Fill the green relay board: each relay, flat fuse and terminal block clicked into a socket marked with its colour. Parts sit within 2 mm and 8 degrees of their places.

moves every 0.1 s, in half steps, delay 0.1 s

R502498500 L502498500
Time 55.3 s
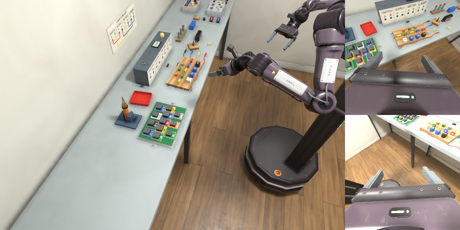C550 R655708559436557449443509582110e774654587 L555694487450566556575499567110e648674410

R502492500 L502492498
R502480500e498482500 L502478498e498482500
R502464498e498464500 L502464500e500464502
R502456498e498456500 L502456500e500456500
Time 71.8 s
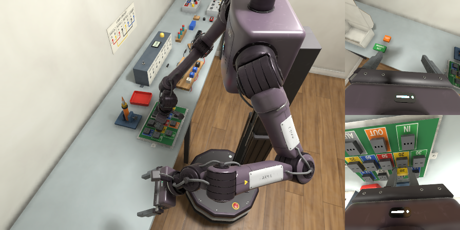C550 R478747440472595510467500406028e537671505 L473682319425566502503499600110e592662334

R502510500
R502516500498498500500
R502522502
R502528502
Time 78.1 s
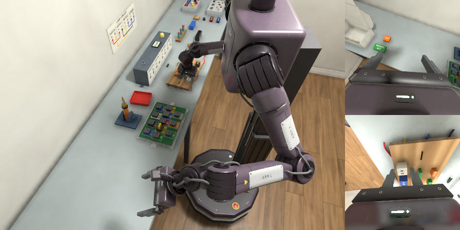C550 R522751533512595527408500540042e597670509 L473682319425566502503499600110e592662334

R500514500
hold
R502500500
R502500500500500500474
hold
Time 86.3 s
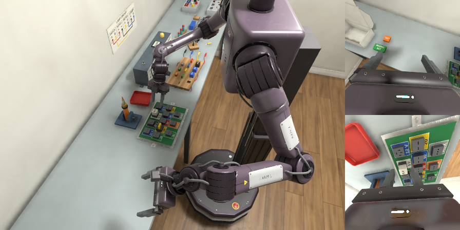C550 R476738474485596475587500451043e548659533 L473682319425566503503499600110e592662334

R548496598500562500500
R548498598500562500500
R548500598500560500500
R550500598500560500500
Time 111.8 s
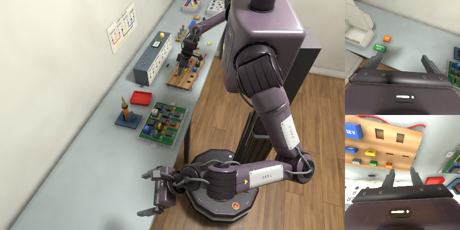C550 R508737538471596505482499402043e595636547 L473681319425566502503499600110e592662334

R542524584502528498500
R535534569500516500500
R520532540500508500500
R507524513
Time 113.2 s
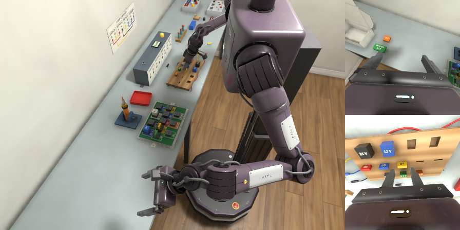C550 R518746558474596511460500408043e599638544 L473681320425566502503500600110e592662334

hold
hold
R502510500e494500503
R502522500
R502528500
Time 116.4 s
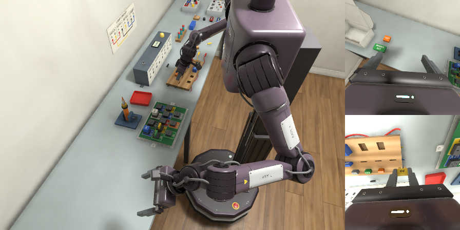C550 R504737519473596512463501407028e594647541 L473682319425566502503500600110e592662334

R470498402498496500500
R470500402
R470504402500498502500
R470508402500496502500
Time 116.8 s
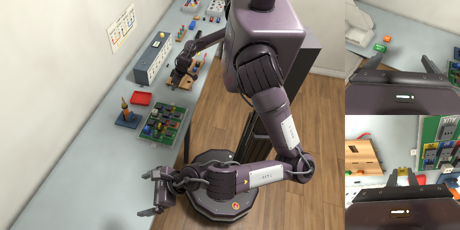C550 R497737497473596510466500406028e587660532 L473682319425566502503499600110e592662334

R471516408e443536471
R474524418e440528478
R485532447e453514488
R496534478e470502499
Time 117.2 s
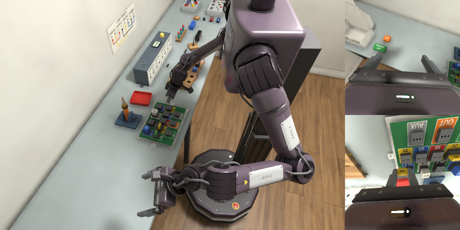C550 R490741477472595510467501406028e575668525 L473682319425566502503499600110e592662334

R502528496
R502518500
hold
R502500502
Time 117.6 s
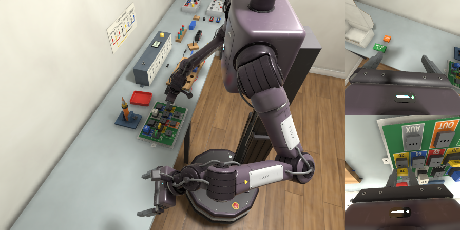C550 R490747476472595510467500406028e570668526 L473682319425566502503499600110e592662334

hold
hold
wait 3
R502500504
hold
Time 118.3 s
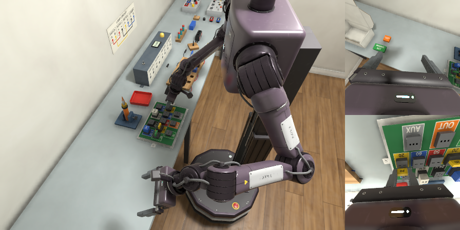C550 R490747476472595510467500406028e571668526 L473682319425566502503499600110e592662334

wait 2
R502500500
R502504500500498498500
R502506500
R502510500
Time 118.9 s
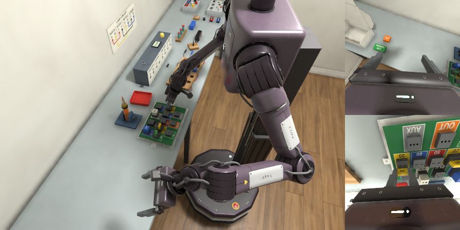C550 R490748476473596510468501405028e571668525 L473682319425566502503499600110e592662334

R502516500
R502522502
R502530502
R502534502
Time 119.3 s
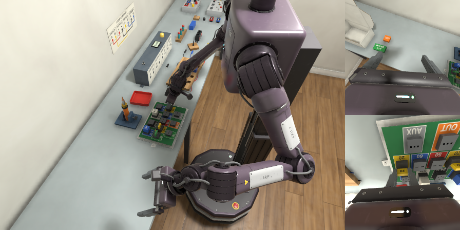C550 R490750476473596510468501405028e569668525 L473682319425566502503499600110e592662334

R502528502
R502524502
R502514502
R502504502
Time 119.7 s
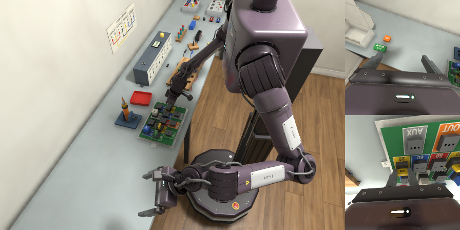C550 R490751476472595510468501405028e569668525 L474681319425566502503499600110e592662334

R502500502
R502496502
hold
hold
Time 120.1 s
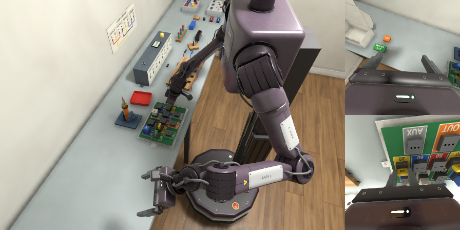C550 R490751476473596510468501405028e570668525 L473682319425566502503499600110e592662334

R502498502500500502511
R502500502
R502500502500500500500
hold
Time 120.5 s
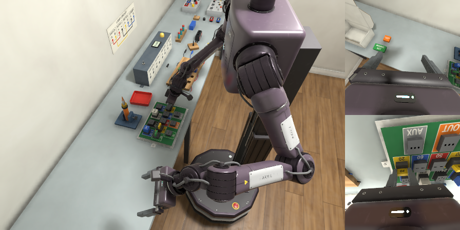C550 R490751476472596510468500405029e569668526 L473682319425566502503499600110e592662334

hold
hold
R502498500
R502494500
R502478502
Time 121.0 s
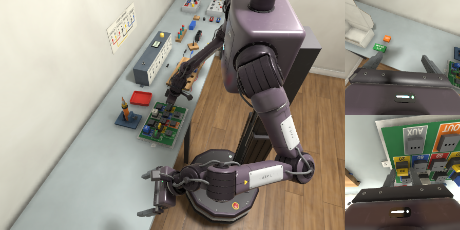C550 R490751476473596510468501405039e569668525 L473682319425566502503499600110e592662334

R505460506500502500503
R515446531500510500500
R530444557500522500500e559490504
R542460582500540500500e569484503
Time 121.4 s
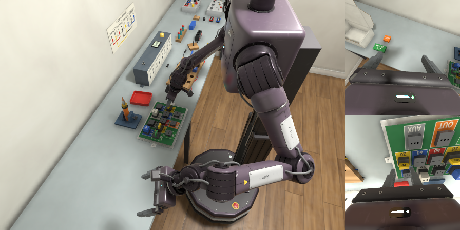C550 R492743479473596511465500406042e575668525 L473682319425566502503499600110e592662334

R548480600500554500500
R550492606500560500500
R552498603500562500500
R550500602502560500500
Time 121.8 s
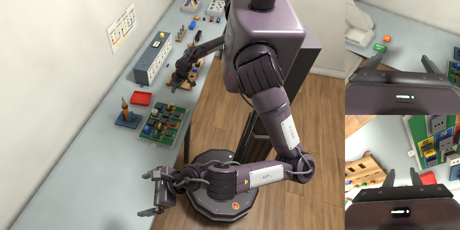C550 R502737499479596519433500426042e592664524 L473682319425566502503499600110e592662334

R550500602502560500500
R552498601500562500500
R554498603500562500500
R554500601502560500500e512518439
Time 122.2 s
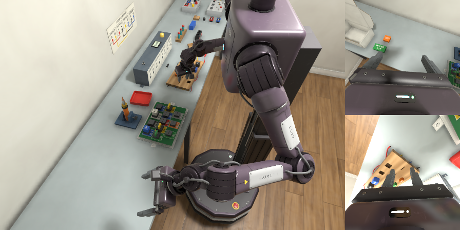C550 R513737521490596527406500465042e605665511 L473682319425566502503499600110e592662334

R554502601502560500500e495520446
R550504602502562500500e479526448
R550510598500560500500e468528461
R546522586500548500500
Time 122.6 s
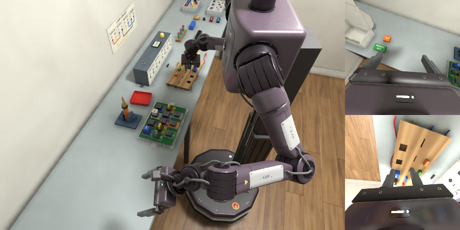C550 R526738544504596529401500512042e604670496 L473681319425566502503499600110e592662334

R537532573500536500500
R523532546502520502500
R508526519
R502514504
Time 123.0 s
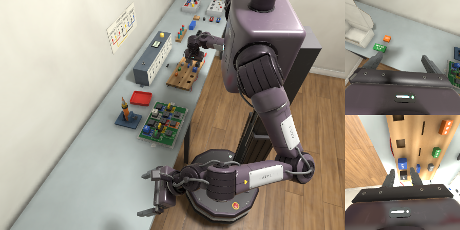C550 R534744559511596526408500539042e599673496 L473682319425566502503499600110e592662334

R502504500500500500500
R500500498
hold
hold
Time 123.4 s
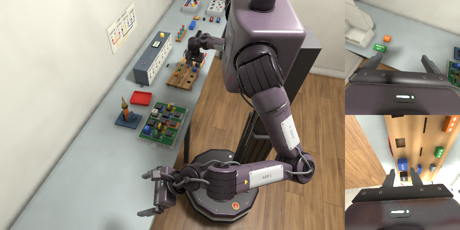C550 R534746560512596527408500540042e599672497 L473682319425566502503499600110e592662334

hold
hold
R500500500
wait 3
R500510500
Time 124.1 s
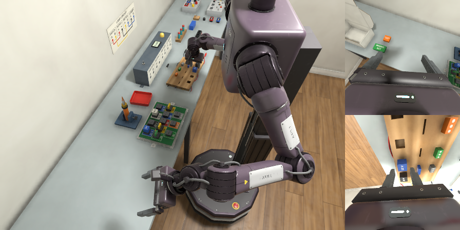C550 R534746560512596527408500540042e599672497 L473682319425566502503499600110e592662334

R500522500
R502528502
R502530502
R504524502
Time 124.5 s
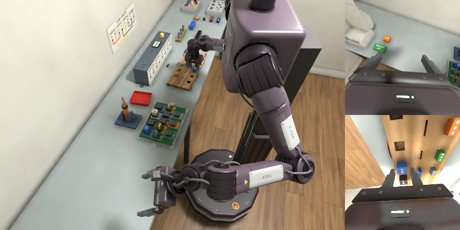C550 R533750560512596527408500540042e599672500 L473682319425566502503499600110e592662334

R502514500
hold
hold
R502500500500500500474
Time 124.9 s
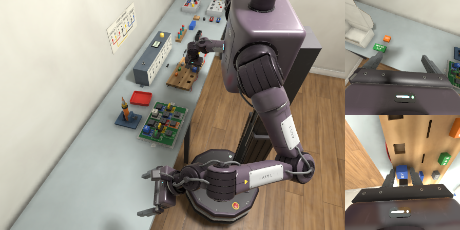C550 R534754560512596527408500540042e599671501 L473682319425566502503499600110e592662334

hold
R502500500
hold
hold
hold
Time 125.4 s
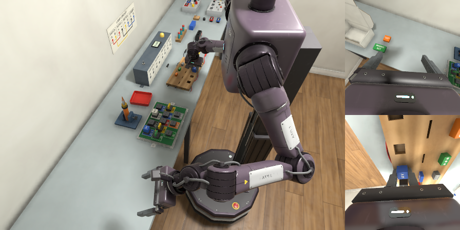C550 R534754560512596527408500540027e599671501 L473682319425566502503499600110e592662334

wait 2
R502480500
R500458496500496500500
R488442483500480500500
R475436468500462500500
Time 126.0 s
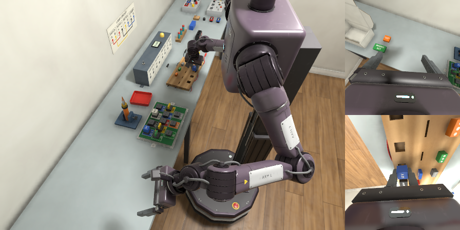C550 R533750559511596527408500538027e599672499 L473682320425566502503499600110e592662334

R468450459500450500500e518492500
R466468455500442500500
R464482455500440500500
R461490453498440500500
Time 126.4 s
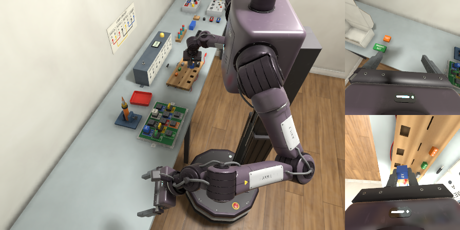C550 R527739551501595530400500503027e604670499 L473682319425566502503499600110e592662334

R463494451498440500500
R463496449500440500500
R463498449500440500500e503476554
R463498449498440500500e495478553
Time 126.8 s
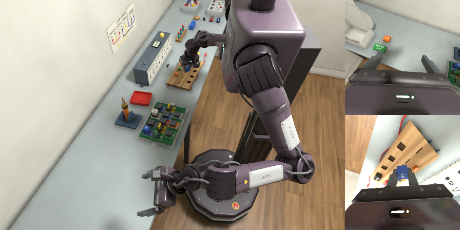C550 R518737540488596527410501457027e607665507 L473682319425566502503499600110e592662334

R463500449498440500500e488484545
R463500449500442500500e484488542
R463498449500442502500e478490540
R465498447498440502500e474492539
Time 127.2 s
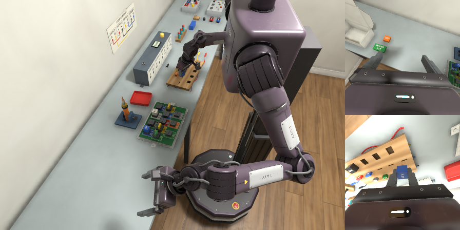C550 R509737529478596519438501421027e604661518 L473682319425566502503499600110e592662334

R467500447498440500500e467496533
R467500447500440500500e461498530
R467498449500440500500e457500528
R467498449500442500500
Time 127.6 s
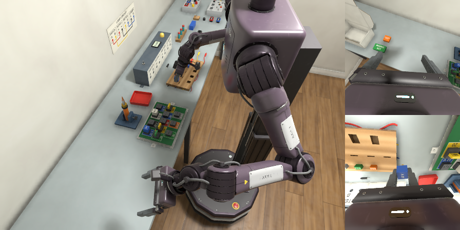C550 R501737517471596506480500402027e597660526 L473681319425566502503499600110e592662334

R467498447498442500500
R469500447498440500500
R469498449500440500500
R469498449500440500500
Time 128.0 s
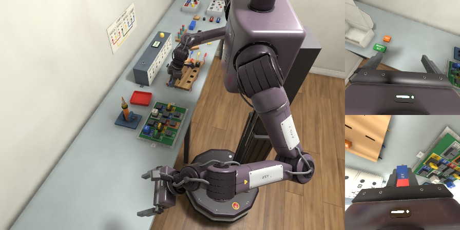C550 R493737505472596492526500404027e586661531 L473682319425566502503499600110e592662334

R469500449500440500500
R471502447500442500500
R471502447500442500500
R471504449500440500500
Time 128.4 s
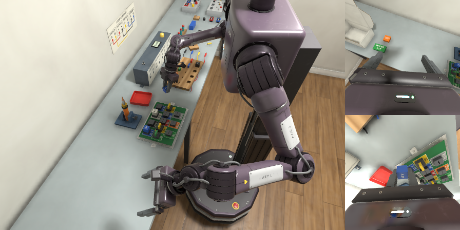C550 R485737493478596481567500426027e572664531 L473682319425566502503499600110e592662334

R467512445500442500500
R464522443498448500500
R476530458500466500500
R488534477500486500500
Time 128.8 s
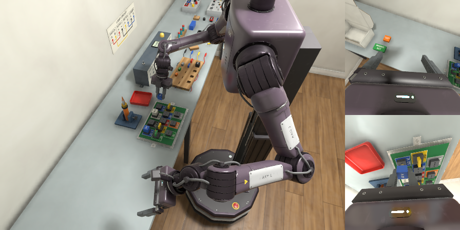C550 R477741481489596473592500462027e555666526 L473682319425566502503499600110e592662334

R497528490
R502518500
hold
R502502502
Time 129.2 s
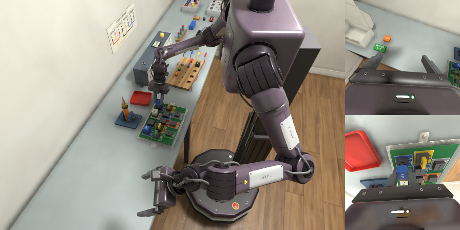C550 R475747478491596473595500468027e551668523 L473682319425566502503499600110e593662334

hold
hold
hold
hold
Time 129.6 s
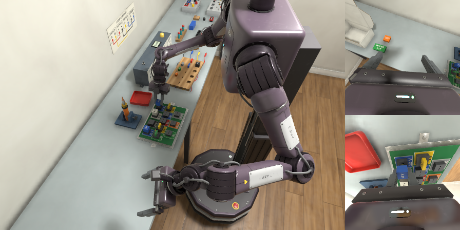C550 R475747478491596473595500467027e551668523 L473682319425566502503499600110e592662334

hold
R504498502
hold
R502498500
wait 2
R502500500
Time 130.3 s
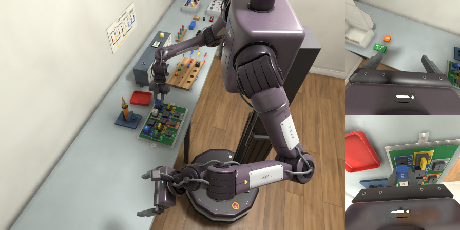C550 R476747478491596473595500467027e551668523 L473682319425566502503499600110e592662334

R500504500500498502500
R500506500
R502508500500500500500
R502516500
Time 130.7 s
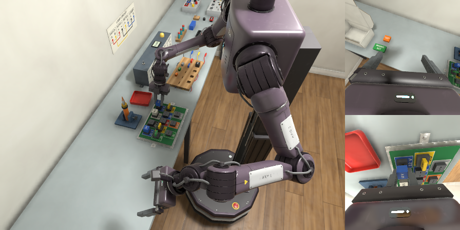C550 R475748478490596473595500468027e551668523 L473682319425566502503499600110e592662334

R502524502
R502532502
R502540502
R502538502
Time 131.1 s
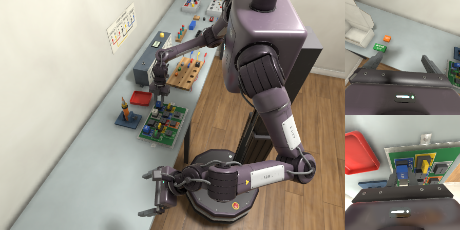C550 R476751478490596472595501468027e551668522 L474681319425566502503499600110e592662334

R502530502
R502516502
R502502502
R502498500
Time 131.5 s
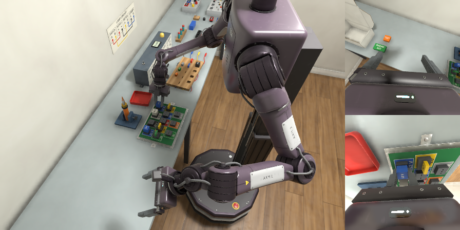C550 R475751478490596472595500468027e551668522 L473682319425566502503499600110e592662334

R502496500
R502494500
hold
hold
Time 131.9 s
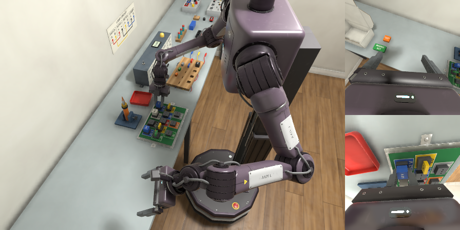C550 R475751478490596472595500468027e551668522 L473682319425566502503499600110e592662334

R502496500500500500511
R502498500
hold
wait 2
R502500502
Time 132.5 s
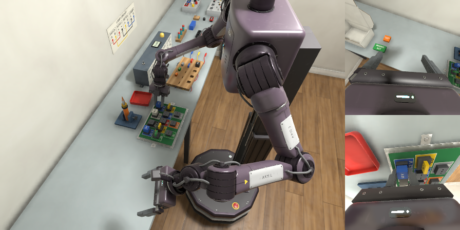C550 R475751477490596472595500468037e551668522 L473682319425566502503499600110e592662334

hold
R502494502
R502478502
R505460508500502500505
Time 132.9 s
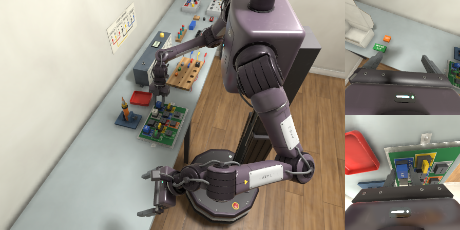C550 R475750477490596472595500468038e551668522 L473682319425566502503499600110e592662334

R517446529500508500500
R529444553500518500500e541486534
R540460579500532500500e564480540
R547480594500546500500e581472544
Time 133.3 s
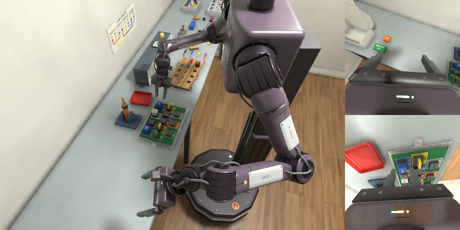C550 R479739486487596474591501458039e557666528 L473682319425566502503499600110e592662334

R550492600498554500500e586468540
R550498600498554500500
R550498600500554500500
R550500600500554500500
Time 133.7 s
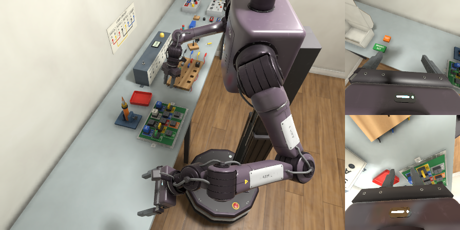C550 R491737508478596480567500426043e576658537 L473681320425566502503499600110e592662334

R550500600500554500500
R550500600500554500500e568476495
R550500600502554500500
R552500599502554500500
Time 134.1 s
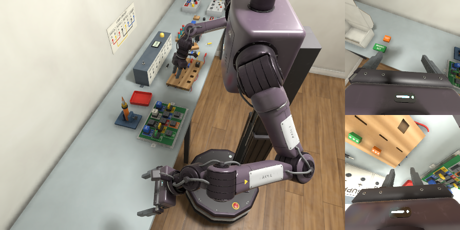C550 R502737530472596491531500405043e592651538 L473682319425566502503499600110e592662334

R552500599500554500500
R552502599500554500500
R552506599502554500500
R552510598502552500500
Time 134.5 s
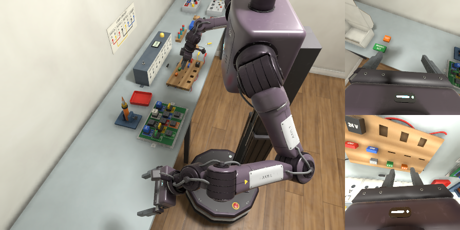C550 R513737553471596503489500401043e603648534 L473681319425566502503499600110e592662334

R547522588500542500500
R541534572500528500500
R524532542502516500500
R509526515
